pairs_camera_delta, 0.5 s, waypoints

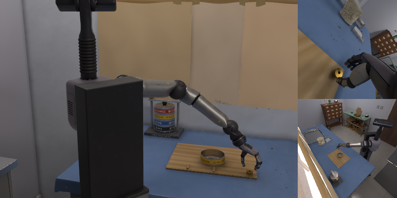R 462 304 1679, 0 96 27, 93 10 -36, 41, tips 12 13 104, 18 66 105, 3 66 105, -10 66 102. Base. Camera 800, 0 -96 -27

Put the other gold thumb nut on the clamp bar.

position x=+0 y=+28 z=+7 rotation rx=-0.3 ry=-0.3 rz=-0.2 thumb thumb_x=+0 thumb_y=+1 thumb_z=+0 index index_x=+0 index_y=-1 index_z=+0 middle middle_x=+0 middle_y=+0 middle_z=+0 ring ring_x=+0 ring_y=-1 ring_z=+0 | base forward=+0 left=+0 turn_left=+0.0
